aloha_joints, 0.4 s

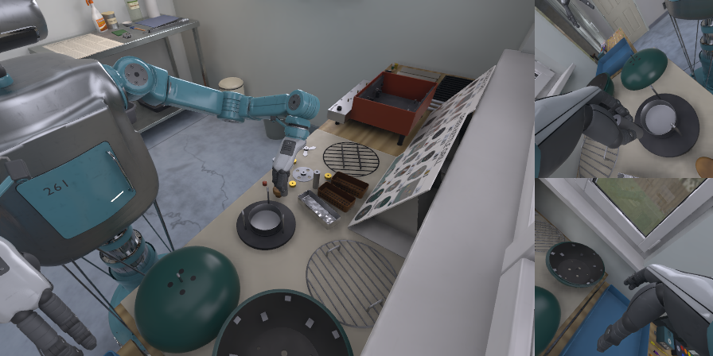R joints 106 41 -77 119 -111 95 -105, 480 -140 1141, 0 0 -100, 100 0 0, 96, tips 15 -12 123, 21 106 124, 4 106 125. L joints 34 52 -7 89 88 -97 -62, 454 376 951, -1 0 -100, -26 97 0, 13, tips 15 -31 124, 24 -59 126, 7 -61 125. Torso joints 318. Base. Camera 783 -66 1492, -48 55 -68, 78 62 -5
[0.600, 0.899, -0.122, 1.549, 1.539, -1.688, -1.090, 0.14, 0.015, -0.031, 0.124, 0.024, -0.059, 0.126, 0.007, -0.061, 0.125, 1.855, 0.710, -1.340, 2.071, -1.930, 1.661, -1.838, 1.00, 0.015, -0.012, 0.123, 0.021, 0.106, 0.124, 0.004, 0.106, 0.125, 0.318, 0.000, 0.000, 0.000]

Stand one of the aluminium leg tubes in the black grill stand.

[0.763, 0.788, -0.238, 1.523, 1.466, -1.692, -0.990, 0.00, 0.016, -0.045, 0.121, 0.022, -0.052, 0.123, 0.006, -0.055, 0.122, 1.855, 0.710, -1.340, 2.072, -1.930, 1.661, -1.837, 1.00, 0.015, -0.012, 0.123, 0.021, 0.106, 0.124, 0.004, 0.106, 0.125, 0.318, 0.000, 0.000, 0.000]
